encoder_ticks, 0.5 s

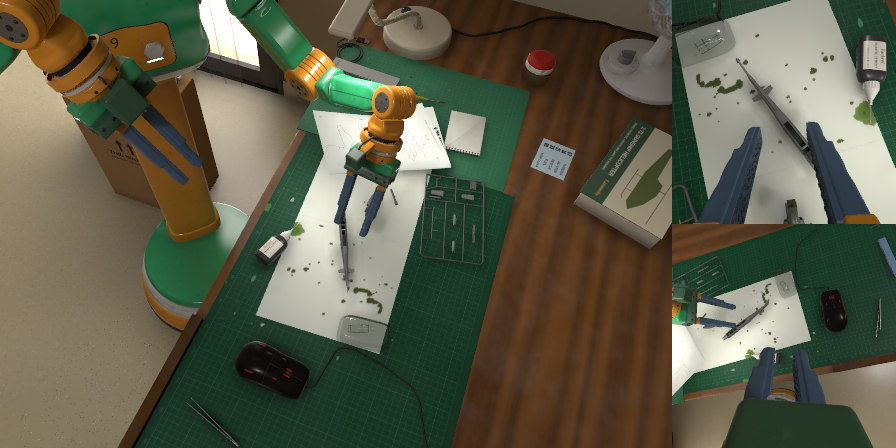R joints 107 11 -57 69 -91 99 -144, 434 18 367, 30 40 -87, 47 -85 -23, 16. L joints 29 26 15 82 45 -105 119, 428 258 76, 29 -40 -87, -81 -59 1, 40. Torso joints 752. Camera 875 7 898, -47 23 -85, 41 91 2
3262,2175,1398,2834,1010,3179,413,16,2377,2341,2216,2985,2563,849,3397,40,752

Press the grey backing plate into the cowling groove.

3262,2175,1398,2833,1010,3179,413,16,2378,2339,2215,2986,2562,849,3398,40,752
